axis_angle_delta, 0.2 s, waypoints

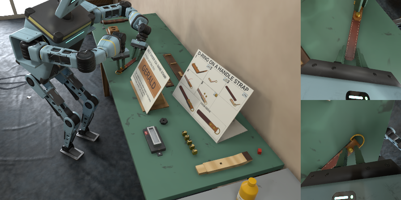R 416 111 26, 0 -1 -100, -59 -81 1, 22. L 431 268 17, -5 -64 -77, -100 8 0, 29. Base. Camera 1265 -1156 967, -35 70 -63, 89 45 0

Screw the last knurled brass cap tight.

right position: 0.0 0.0 0.0; rotation: 0.02 0.01 1.00 27.5
left position: 0.0 0.0 0.0; rotation: -0.58 -0.78 -0.22 0.1; gripper: 0.0
